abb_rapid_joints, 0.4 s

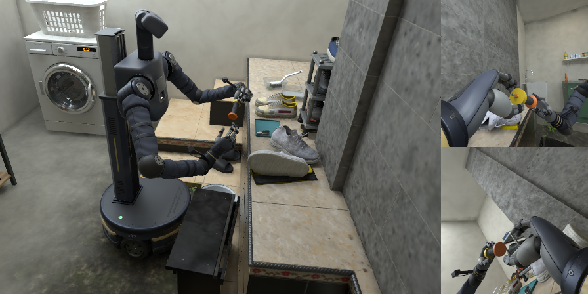R joints 41 52 -87 104 65 68 54, 463 -108 845, 16 91 37, 73 -37 58, 56, tips 15 11 125, 23 82 125, 6 82 125, -10 40 66, -22 39 59. L joints 28 31 -20 104 122 -52 -31, 488 49 906, -15 -91 -38, -50 40 -77, 32, tips 16 -21 125, 25 -70 125, 6 -66 124, -10 -43 56, -22 -42 51. Torso joints 508. Base. Camera 566 -1436 1564, -8 85 -53, 99 14 6
T_ROB_R: MoveAbsJ [41.4,52.4,-86.8,103.7,64.9,68.0,54.1], vmax, fine, tool0;
T_ROB_R: g_MoveTo 56.2;
T_ROB_R: Set_thumb [15.4,11.0,124.8];
T_ROB_R: Set_index [23.5,82.5,125.2];
T_ROB_R: Set_middle [6.3,81.9,125.2];
T_ROB_R: Set_ring [-9.8,40.1,65.9];
T_ROB_R: Set_little [-21.7,39.4,59.2];
T_ROB_L: MoveAbsJ [28.2,31.0,-20.4,103.7,121.6,-52.2,-30.9], vmax, fine, tool0;
T_ROB_L: g_MoveTo 32.5;
T_ROB_L: Set_thumb [16.3,-20.5,124.7];
T_ROB_L: Set_index [24.7,-69.6,125.4];
T_ROB_L: Set_middle [6.4,-66.4,124.4];
T_ROB_L: Set_ring [-10.4,-43.0,56.0];
T_ROB_L: Set_little [-22.1,-41.9,50.8];
Set_torso [508.2];
Set_base [0.0,0.0,0.0];

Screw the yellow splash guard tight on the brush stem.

T_ROB_R: MoveAbsJ [41.4,52.3,-86.8,103.7,64.9,68.0,54.1], vmax, fine, tool0;
T_ROB_R: g_MoveTo 56.4;
T_ROB_R: Set_thumb [15.4,10.4,124.6];
T_ROB_R: Set_middle [6.4,82.0,125.1];
T_ROB_R: Set_ring [-9.8,40.0,65.8];
T_ROB_R: Set_little [-20.9,38.6,59.9];
T_ROB_L: MoveAbsJ [28.8,32.8,-20.6,104.9,121.0,-50.6,-26.7], vmax, fine, tool0;
T_ROB_L: g_MoveTo 17.1;
T_ROB_L: Set_thumb [20.8,-63.4,107.7];
T_ROB_L: Set_index [21.5,-48.5,118.4];
T_ROB_L: Set_middle [5.3,-46.7,115.3];
T_ROB_L: Set_ring [-10.7,-42.5,55.7];
T_ROB_L: Set_little [-21.5,-41.5,51.2];
